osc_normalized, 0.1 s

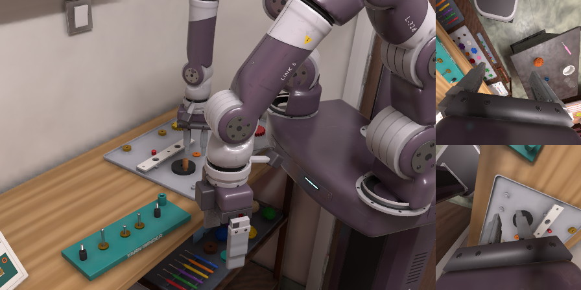R 259 -325 114, 1 1 -100, 91 -41 0, 33. L 378 168 233, 0 0 -100, 0 100 0, 94. Base. Camera 623 717 743, -33 -81 -48, -93 36 5

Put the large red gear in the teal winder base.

[-0.127, -0.103, 0.004, 0.000, 0.000, 0.000, 0.30, 0.000, 0.000, 0.000, 0.000, 0.000, 0.000, -1.00, 0.000, 0.000, 0.000]
